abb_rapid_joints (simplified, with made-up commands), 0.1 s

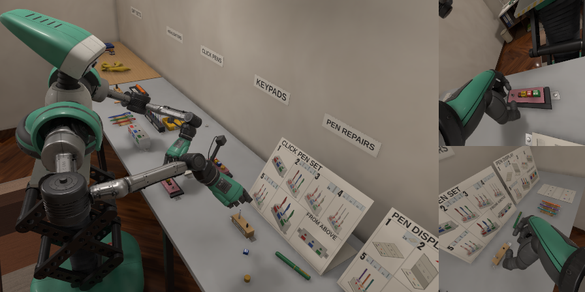R joints 36 93 -30 114 -118 51 -74, 552 -406 224, 45 46 -77, 55 -82 -16, 22, tips 16 20 107, 17 70 107, 6 43 74, -10 40 66, -22 39 59. L joints 64 19 -65 85 99 -89 -77, 401 -45 83, -8 -7 -99, 73 67 -10, 16, tips 17 -25 106, 17 -68 108, 7 -44 73, -10 -41 63, -22 -40 57. Torso joints 246. Base. Camera 223 -1138 919, 27 79 -54, 95 -29 6
T_ROB_R: MoveAbsJ [35.9,93.3,-30.3,114.3,-117.8,51.1,-73.7], v10, fine, tool0;
T_ROB_R: g_MoveTo 21.7;
T_ROB_R: Set_thumb [16.3,19.9,106.8];
T_ROB_R: Set_index [17.1,69.6,107.5];
T_ROB_R: Set_middle [6.0,43.5,74.0];
T_ROB_R: Set_ring [-9.9,40.1,65.8];
T_ROB_R: Set_little [-21.7,39.4,59.5];
T_ROB_L: MoveAbsJ [63.8,18.5,-65.2,85.1,98.9,-89.5,-77.4], v10, fine, tool0;
T_ROB_L: g_MoveTo 15.6;
T_ROB_L: Set_thumb [16.8,-25.3,106.3];
T_ROB_L: Set_index [17.3,-68.3,107.5];
T_ROB_L: Set_middle [6.7,-43.6,73.1];
T_ROB_L: Set_ring [-10.1,-41.2,63.3];
T_ROB_L: Set_little [-21.8,-39.6,57.4];
Set_torso [245.8];
Set_base [0.0,0.0,0.0];

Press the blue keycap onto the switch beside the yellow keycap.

T_ROB_R: MoveAbsJ [36.1,83.0,-30.7,104.6,-120.3,55.2,-89.9], v500, fine, tool0;
T_ROB_R: g_MoveTo 18.9;
T_ROB_R: Set_thumb [16.4,22.8,106.7];
T_ROB_R: Set_index [16.5,69.8,107.9];
T_ROB_R: Set_middle [7.0,43.5,74.3];
T_ROB_R: Set_ring [-9.9,41.0,66.1];
T_ROB_R: Set_little [-21.5,39.4,59.4];
T_ROB_L: MoveAbsJ [60.5,24.8,-59.7,90.5,100.2,-82.5,-67.9], v300, fine, tool0;
T_ROB_L: g_MoveTo 15.7;
T_ROB_L: Set_thumb [16.7,-25.1,106.3];
T_ROB_L: Set_index [17.3,-68.4,107.6];
T_ROB_L: Set_middle [6.7,-43.9,73.7];
T_ROB_L: Set_ring [-9.7,-40.9,64.9];
T_ROB_L: Set_little [-21.7,-39.4,58.5];
Set_base [-0.1,0.1,0.0];
